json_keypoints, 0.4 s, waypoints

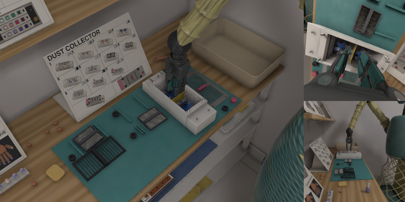R 657 -136 124, 1 0 -100, 100 -3 1, 31. Base. Camera 83 604 1124, 45 -47 -76, -73 -69 0
{"arm": {"points": [656.5, -136.3, 244.2, 632.0, -135.4, 124.0, 682.9, -137.0, 124.4]}, "base": [0.0, 0.0, 0.000]}

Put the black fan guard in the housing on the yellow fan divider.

{"arm": {"points": [664.9, -21.1, 238.4, 644.6, -31.0, 117.9, 691.6, -11.4, 119.1]}}
